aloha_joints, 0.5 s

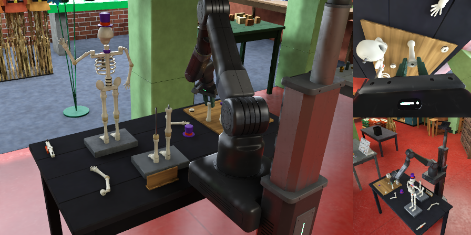R joints 20 60 79 -31 31 76, 603 -319 106, 11 -32 -94, 95 32 0, 25. Torso joints 524. Base. Camera -631 731 814, 74 -51 -44, -56 -83 3
[0.347, 1.049, 1.385, -0.538, 0.544, 1.335, 0.23, 0.524, 0.000, 0.000, 0.000]

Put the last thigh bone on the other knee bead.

[0.310, 0.942, 1.433, -0.561, 0.632, 1.350, 0.00, 0.524, 0.000, 0.000, 0.000]
